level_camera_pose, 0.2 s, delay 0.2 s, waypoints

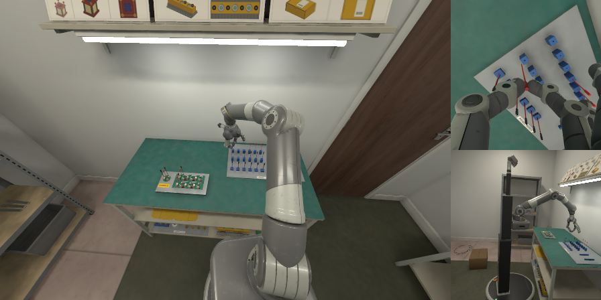R 46 715 741, 8 99 9, 64 -12 76, 0, tips 0 -12 176, 30 95 176, 0 11 178, -30 96 176. Base. Head -7 46. Camera 896, 0 72 70, 100 0 0
R511679435508599509564488576000t500500500i500500500m500500500r500500500 B500500500 E500500

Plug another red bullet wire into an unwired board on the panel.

R492679419508599507576489564000t500510496m500484493r500499500 B500500501 E500497
